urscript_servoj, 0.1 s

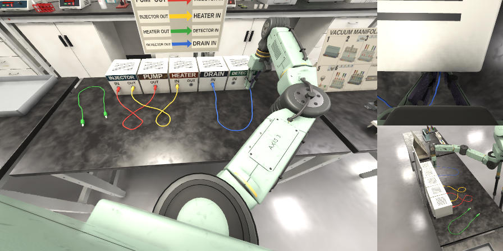R joints 39 101 -84 49 95 -102 -7, 872 -162 851, -1 0 -100, 31 -95 0, 12. Torso joints 531. Base. Head 14 53. Camera 228 18 1253, 59 14 -79, 24 -97 0
servoj([0.6832, 1.7626, -1.4679, 0.8610, 1.6513, -1.7797, -0.1176])
rq_move(229)
set_torso([0.531])
set_base([0.000, 0.000, 0.0000])
set_head([0.2396, 0.9186])

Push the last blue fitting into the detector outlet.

servoj([0.6591, 1.7616, -1.4717, 0.8220, 1.6432, -1.7782, -0.1338])
rq_move(255)
set_base([0.000, 0.000, 0.0001])
set_head([0.2396, 0.9171])
